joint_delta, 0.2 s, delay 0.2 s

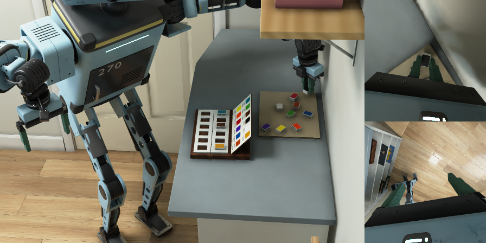R joints 15 118 25 107 118 -90 27, 420 -426 278, 0 0 -100, 0 -100 0, 110. L joints 129 72 -115 85 87 -77 102, 493 558 45, 0 12 -99, 100 -2 0, 21. Torso joints 385. Base. Camera 1687 -822 1286, -66 44 -61, 59 81 -5

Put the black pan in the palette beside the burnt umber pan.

R494499497502497505501500 L529495521604492451537494 T504 B500500500
